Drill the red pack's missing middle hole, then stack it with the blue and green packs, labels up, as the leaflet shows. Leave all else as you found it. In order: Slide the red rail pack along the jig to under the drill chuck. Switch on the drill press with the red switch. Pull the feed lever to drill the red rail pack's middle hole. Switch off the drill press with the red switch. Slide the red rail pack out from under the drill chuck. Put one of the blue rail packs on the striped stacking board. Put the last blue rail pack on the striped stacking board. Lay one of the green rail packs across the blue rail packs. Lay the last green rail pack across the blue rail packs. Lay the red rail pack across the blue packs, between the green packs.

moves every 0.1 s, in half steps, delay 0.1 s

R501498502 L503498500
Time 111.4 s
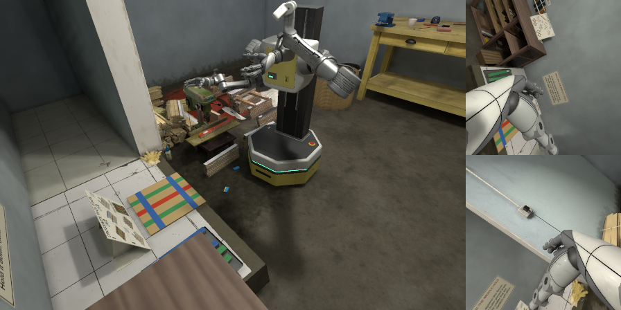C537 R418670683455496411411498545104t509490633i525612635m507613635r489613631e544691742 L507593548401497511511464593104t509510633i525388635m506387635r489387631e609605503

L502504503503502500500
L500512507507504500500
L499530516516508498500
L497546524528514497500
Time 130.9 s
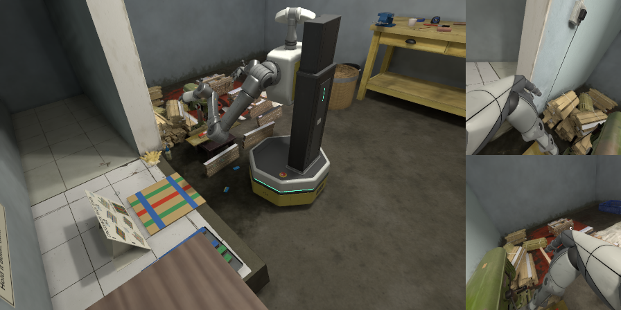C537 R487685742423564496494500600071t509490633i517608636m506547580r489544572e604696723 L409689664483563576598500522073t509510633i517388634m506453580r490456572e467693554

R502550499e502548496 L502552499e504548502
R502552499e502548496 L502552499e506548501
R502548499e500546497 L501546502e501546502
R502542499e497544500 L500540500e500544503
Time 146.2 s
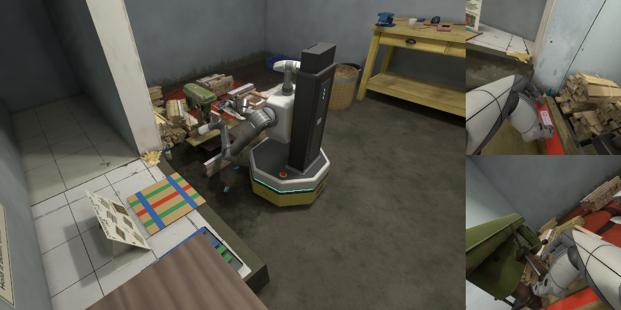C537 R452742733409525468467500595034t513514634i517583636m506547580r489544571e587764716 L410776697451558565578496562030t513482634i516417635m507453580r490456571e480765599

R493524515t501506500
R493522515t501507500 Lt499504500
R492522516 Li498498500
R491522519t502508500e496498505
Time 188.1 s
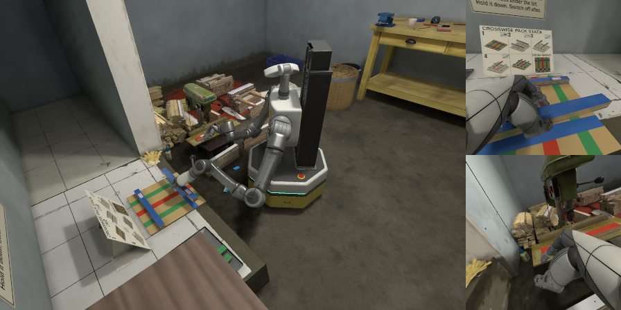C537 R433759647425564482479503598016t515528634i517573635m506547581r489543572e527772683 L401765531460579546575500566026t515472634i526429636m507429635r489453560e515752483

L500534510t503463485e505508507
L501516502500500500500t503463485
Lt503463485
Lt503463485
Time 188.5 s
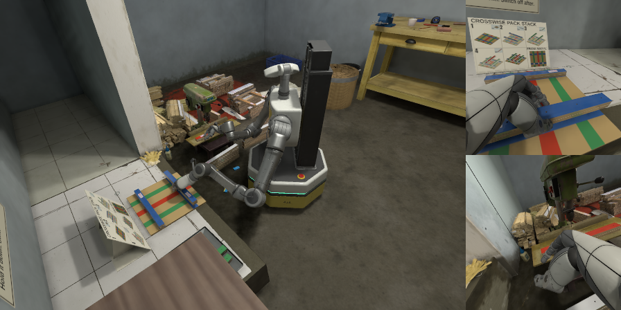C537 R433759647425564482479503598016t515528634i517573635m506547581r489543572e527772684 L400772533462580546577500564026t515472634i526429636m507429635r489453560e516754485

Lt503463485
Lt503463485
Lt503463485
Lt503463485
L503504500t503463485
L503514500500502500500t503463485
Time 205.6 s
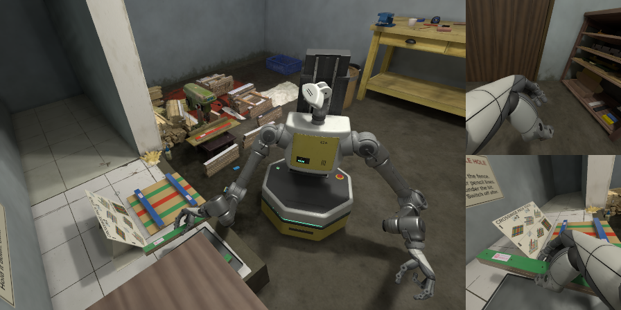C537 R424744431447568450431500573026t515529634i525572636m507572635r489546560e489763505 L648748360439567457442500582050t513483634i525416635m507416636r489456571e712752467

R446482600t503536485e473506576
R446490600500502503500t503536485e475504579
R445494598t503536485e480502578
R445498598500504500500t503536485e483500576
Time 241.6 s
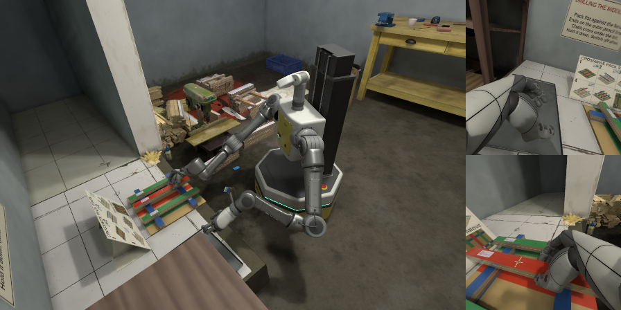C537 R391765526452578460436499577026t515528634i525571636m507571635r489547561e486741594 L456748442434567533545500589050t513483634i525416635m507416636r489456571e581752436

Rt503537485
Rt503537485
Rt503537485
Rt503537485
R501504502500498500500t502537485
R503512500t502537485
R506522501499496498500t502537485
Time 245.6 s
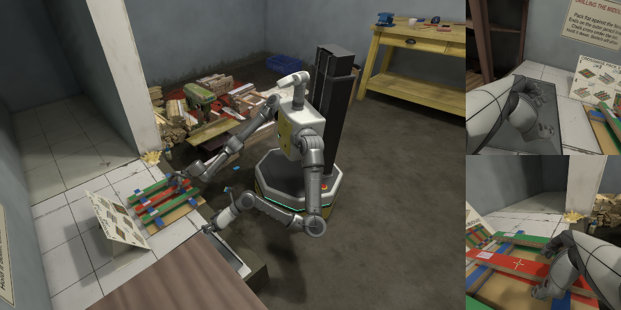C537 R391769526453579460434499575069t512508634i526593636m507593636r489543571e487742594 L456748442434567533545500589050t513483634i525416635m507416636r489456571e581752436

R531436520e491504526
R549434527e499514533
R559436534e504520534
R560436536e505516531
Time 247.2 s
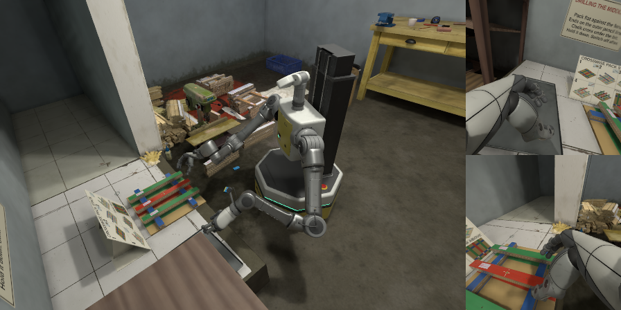C537 R411744537453579460434499575069t512508634i526593636m507593636r489543571e488747605 L456748442434567533545500589050t513483634i525416635m507416636r489456571e581752436

hold
hold
hold
hold
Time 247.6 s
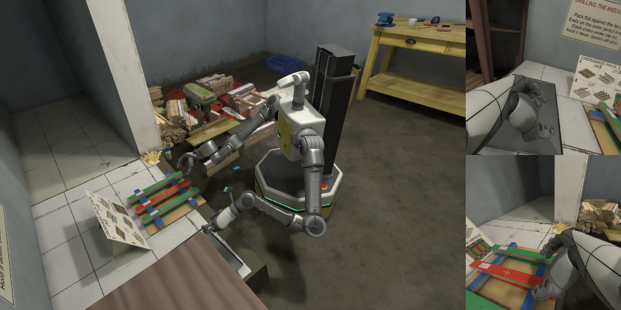C537 R411744537453579460434499575069t512508634i526593636m507593636r489543571e488747605 L456748442434567533545500589050t513483634i525416635m507416636r489456571e581752436

done
